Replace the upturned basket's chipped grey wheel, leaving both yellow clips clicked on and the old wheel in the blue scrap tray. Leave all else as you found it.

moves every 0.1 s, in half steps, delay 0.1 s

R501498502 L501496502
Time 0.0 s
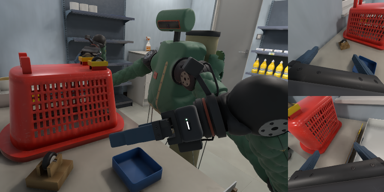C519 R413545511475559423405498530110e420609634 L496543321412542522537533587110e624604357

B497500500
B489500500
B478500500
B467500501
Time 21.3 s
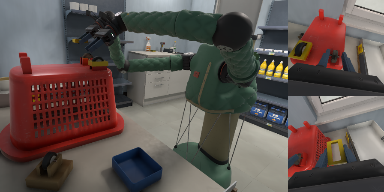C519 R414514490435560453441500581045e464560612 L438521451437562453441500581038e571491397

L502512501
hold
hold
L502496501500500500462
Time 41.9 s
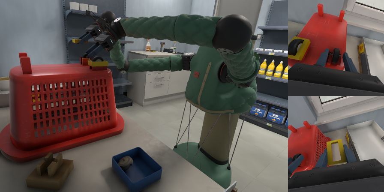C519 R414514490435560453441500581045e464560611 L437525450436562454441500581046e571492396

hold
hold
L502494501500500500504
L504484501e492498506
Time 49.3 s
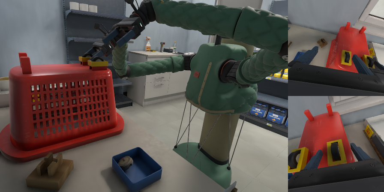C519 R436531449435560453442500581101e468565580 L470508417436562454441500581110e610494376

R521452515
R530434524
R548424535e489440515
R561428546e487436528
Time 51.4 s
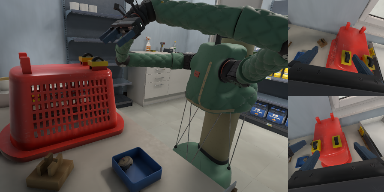C519 R455507463435560453442500581110e464543589 L470508417436562454441500581110e610493376

done
